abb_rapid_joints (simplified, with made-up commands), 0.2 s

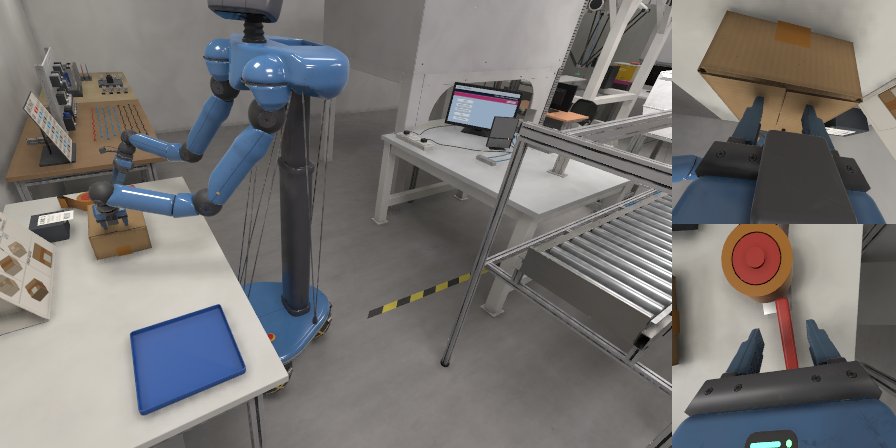R joints 46 28 72 23 -84 124, 540 -573 81, 46 8 -89, 18 -98 0, 60. L joints -22 29 75 31 -90 116, 565 -109 122, 0 -56 -83, 100 -1 0, 56. Torso joints 682. Base. Camera 474 1246 870, -46 -71 -53, -86 51 6
T_ROB_R: MoveAbsJ [46.3,27.7,72.0,22.9,-84.0,124.3], v10, fine, tool0;
T_ROB_R: g_MoveTo 60.4;
T_ROB_L: MoveAbsJ [-22.4,29.1,74.7,31.3,-89.6,115.6], v10, fine, tool0;
T_ROB_L: g_MoveTo 56.0;
Set_torso [681.9];
Set_base [0.0,0.0,0.0];

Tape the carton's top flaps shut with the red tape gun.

T_ROB_R: MoveAbsJ [45.8,28.4,68.8,22.8,-81.6,123.8], v80, fine, tool0;
T_ROB_L: MoveAbsJ [-22.6,29.3,73.5,31.3,-88.7,115.3], v30, fine, tool0;
